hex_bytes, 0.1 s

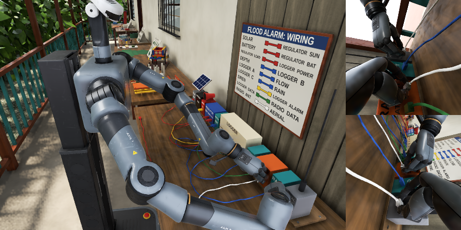R 369 619 533, 64 76 15, -1 -18 98, 1, tips 14 34 123, 24 58 124, 6 45 63, -14 43 56. L 338 620 665, 63 76 17, -46 18 87, 0, tips 14 -37 122, 25 -60 125, 6 -45 63, -14 -43 57. Base. Camera 1499, 0 45 89, 100 1 0

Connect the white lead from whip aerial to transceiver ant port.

81B7FB7D7800800800FFF7EC79F81A8078618218008008008008008008247F77CC800800800FFF7ED85381A807799821800800800800800800806800804
